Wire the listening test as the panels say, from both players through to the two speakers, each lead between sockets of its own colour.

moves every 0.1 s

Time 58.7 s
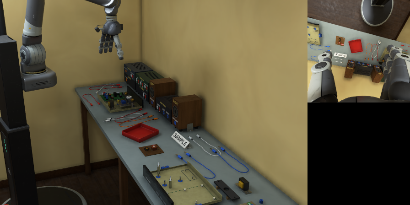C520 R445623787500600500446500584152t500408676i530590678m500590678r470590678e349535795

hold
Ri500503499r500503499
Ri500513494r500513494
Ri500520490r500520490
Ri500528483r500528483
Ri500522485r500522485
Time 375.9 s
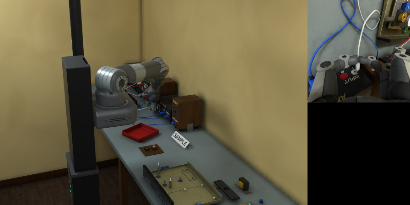C520 R494742881479587545465450579000t500487658i530606672m500508660r470595676e506638761

R504512502
R503506501
hold
hold
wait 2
Rm500489494
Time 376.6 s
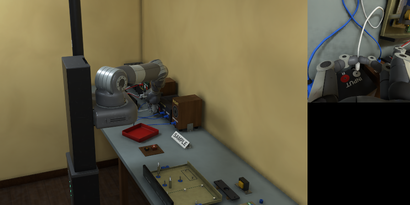C520 R495745882479586546465450579000t500487658i530606672m500508660r470595676e504642761

R502501500t500506497m500491495r500499500
R503502501500499499500t500505498m500492496
R504502501t500504498m500493496
R503502502m500494497
R503502502i500502498r500501500
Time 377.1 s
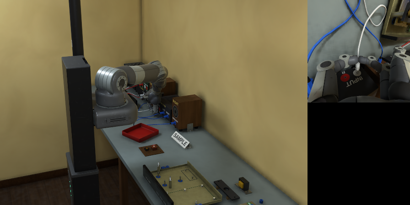C520 R497746883480587546464450579000t500487658i530606672m500508661r470594676e503644762

R503501502t500503498i500503498m500495497r500503499
R503498501501501498500i500504497r500504498
R503495500503502495500i500506496r500505498
R503493499503503494500i500506496r500505498e509483497
R503494498503503494500i500506496r500504498e506482499
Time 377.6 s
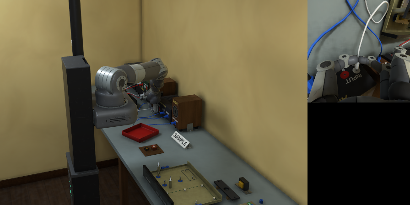C520 R498744883487586549463450578000t500486659i530608670m500508660r470601673e504640761

R503497499503503494500i500505496r500503499
R504498501503502494500r500502499
R504499501501501496500i500503498m500496498r500502499
R506499501
R508498502
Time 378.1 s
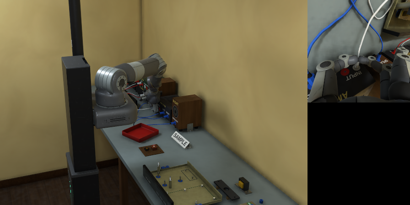C520 R499744883494585552462450578000t500486659i530612668m500508660r470604672e504634762

R509498502
R510498502
R510498503
R511498503
R513497504
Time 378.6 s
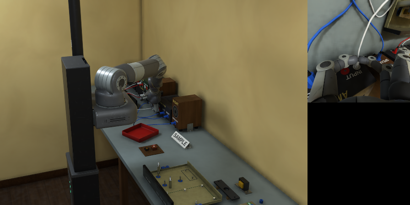C520 R500744884493586551462450578000t500486659i530613667m500508660r470604672e504636762

R515497504r500501499
R518496505
R520496506
R522496506
R523495507
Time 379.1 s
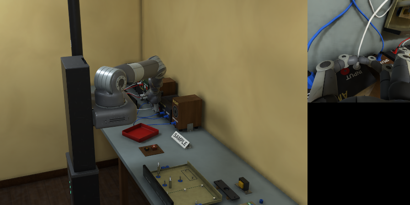C520 R500744884492586551462451578000t500486658i530613667m500508660r470605671e503638762

R502501501500500500500 B500500500
hold
hold
hold
R503500501
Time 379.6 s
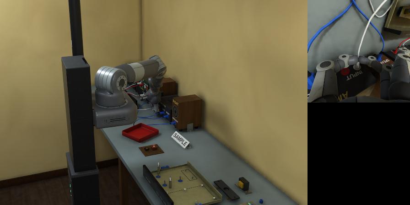C520 R500745884493586551463451578000t500486658i530613667m500508660r470605671e503637762

hold
R502500501
R500500500t500502498i500502498m500498498r500504498
R498500499t500498499i500505496m500504499r500512493
R497501499t500495500i500506495m500508500r500515489
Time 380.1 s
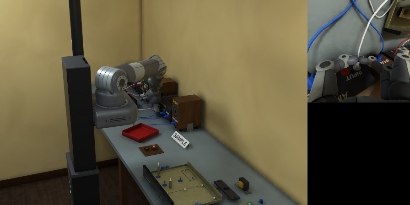C520 R499745884493586551462451578001t500485658i530613667m500510659r470613666e503636762

R497500499t500494500i500507494m500509501r500514489
R499496497r500506495
R500491495i500505496m500503500r500503497
R498482488t500499500r500505496
R496471479499502500500r500505496
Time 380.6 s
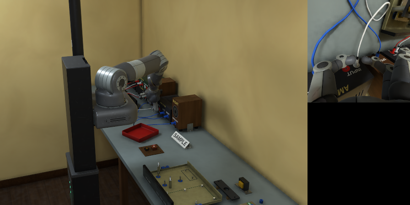C520 R498739880493586551463450578014t500480658i530617664m500517660r470622660e506630761

R499466468497506500500i500505496e511444488
R503466459494510500500i500505496
R506468453493513500500i500505496
R510470447492516500500i500505496r500502498
R512473441491519501500
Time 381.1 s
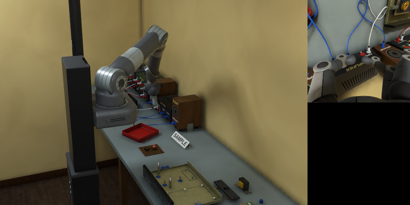C520 R502721855504590543483459589014t500480658i530623658m500517660r470623659e505595754

R515475439491520502500
R516479440491521502500i500502498
R518482440491521502500e495463476
R518484439492522503500e499468474
R520485438493523504500
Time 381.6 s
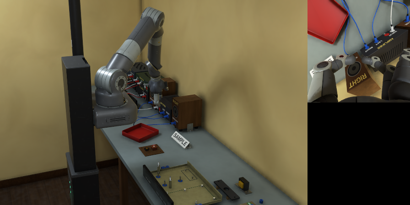C520 R512711821514595526522471593014t500480658i530623659m500517660r470623659e500571741

R521487439493523504500
R521488439494523504500
R522490439495524504500
R523491438496525504500
R523491439496525504500
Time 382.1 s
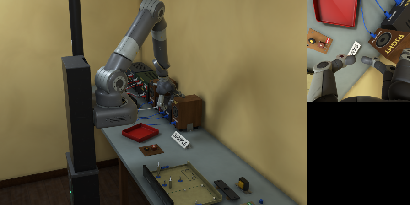C520 R524705787515598512563481575014t500480658i530623659m500517660r470623659e499557725

R523492439497525504500
R524493439497525504500e506488467
R525494439498524504500
R525495439499524504500
R525495439499525503500
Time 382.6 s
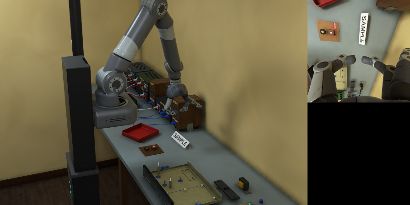C520 R538701754512599504592488538014t500480658i530623659m500517660r470623659e501550707

R526496440499525503500
R527497440499524502500
R527498439499524502500
R527498440500524502500
R528498440500523501500
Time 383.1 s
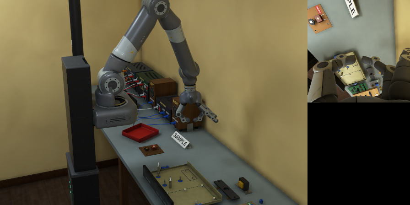C520 R553700720508600499599492492014t500480658i530623659m500517660r470623659e503547692

R529499440500522501500
R529500441500522501500e510504472
R530501441500522501500
R530502440500521500500
R531503441500521500500
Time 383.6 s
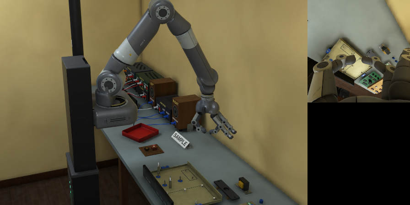C520 R569700687505600497588494453014t500480658i530623659m500517660r470623659e509550677

R533504443500520500500
R535506443500519500500
R534507447500516500500
R531508455500513500500
R527508465499509499500
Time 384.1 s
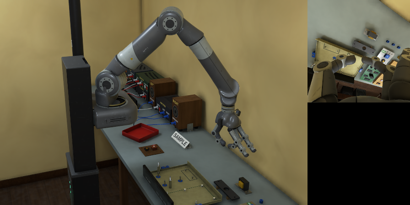C520 R587704659503600497569496428014t500480658i530623659m500517660r470623659e519559665

R522507476499504499500e512515487
R515505485
R509503492
R504502497
R501501499
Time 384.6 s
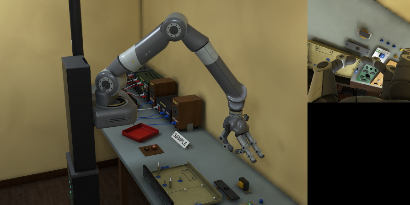C520 R593706653503600496568495427014t500480658i530623659m500517660r470623659e523565661

hold
R500499500
hold
hold
hold
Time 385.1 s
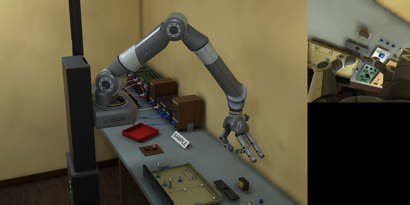C520 R593706653504600496568495427014t500480658i530623659m500517660r470623659e523565661

B498500504
B493500512
B487500523
R499499501 B482499532
B477499541
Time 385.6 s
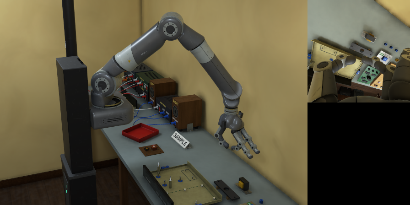C520 R589706663504600496573495432014t500480658i530623659m500517660r470623659e519565664

R500500502 B473499548
B469498554
B465498562
B462498567
B459497572
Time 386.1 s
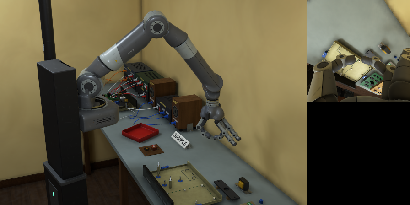C520 R570706690504600497587495451014t500480658i530623659m500517660r470623659e503565675

R500500500 B457497576
B455497577
B455497578
B455496580
R500500500 B455496580
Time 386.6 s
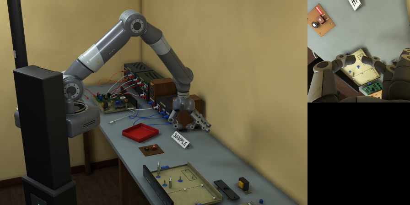C520 R537706719505600499598495480014t500480658i530623659m500517660r470623659e478565684

B457497575
B459497571
B461497569
B463497563
B467498556
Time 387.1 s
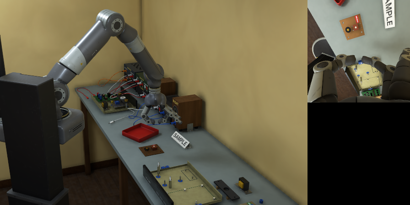C520 R502706734505600500600495506014t500480658i530623659m500517660r470623659e454565684

R501500499 B472498549
B476498542
B481499533
B486499524
R502500499 B491499517
